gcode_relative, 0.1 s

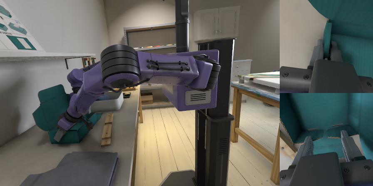R 618 -89 71, 1 1 -100, 99 -13 1, 62. L 667 114 35, 66 -12 -75, -18 -98 0, 17. Base. Camera 294 727 363, -3 -97 -25, -99 5 -9

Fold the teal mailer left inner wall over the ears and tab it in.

T1 G91 G1 X0.0 Y0.0 Z0.0 A0.0 B0.0 C0.0 S63.9
T2 G91 G1 X-0.6 Y-0.5 Z0.1 A0.2 B0.0 C0.0 S8.5
